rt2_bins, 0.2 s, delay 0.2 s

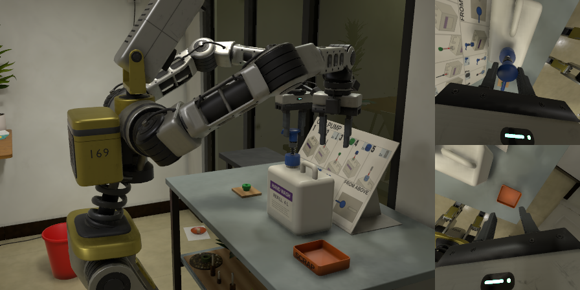R 494 -230 316, 0 0 -100, 63 -78 0, 48. L 529 24 280, -1 0 -100, -100 0 1, 39. Base. Camera -209 -1184 612, 36 90 -26, 93 -38 -1

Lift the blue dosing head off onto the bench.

0 128 128 128 128 128 128 143 116 137 136 128 128 128 189 128 128 128
